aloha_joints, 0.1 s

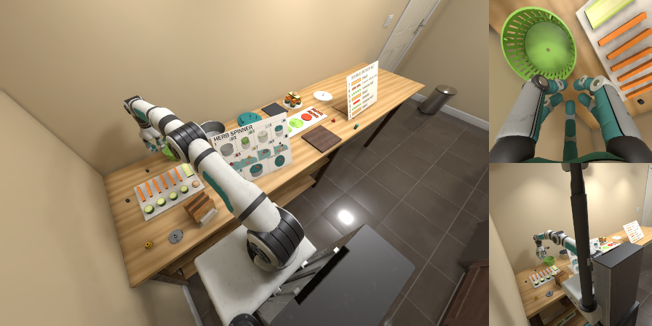R joints -11 66 38 0 74 -80, 799 140 982, 3 1 -100, -1 100 1, 28, tips 0 -22 146, 21 -7 146, 13 18 147, -13 18 147, -21 -7 147. Torso joints 722. Base. Camera 5 144 1662, 50 -36 -79, -59 -81 0
[-0.186, 1.158, 0.657, 0.001, 1.291, -1.394, 0.18, 0.000, -0.022, 0.146, 0.021, -0.007, 0.146, 0.013, 0.018, 0.147, -0.013, 0.018, 0.147, -0.021, -0.007, 0.147, 0.722, 0.000, 0.000, 0.000]

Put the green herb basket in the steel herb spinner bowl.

[-0.183, 1.158, 0.657, 0.002, 1.290, -1.396, 0.18, 0.000, -0.022, 0.146, 0.021, -0.007, 0.146, 0.013, 0.018, 0.147, -0.014, 0.018, 0.147, -0.021, -0.007, 0.147, 0.722, 0.000, 0.000, 0.000]
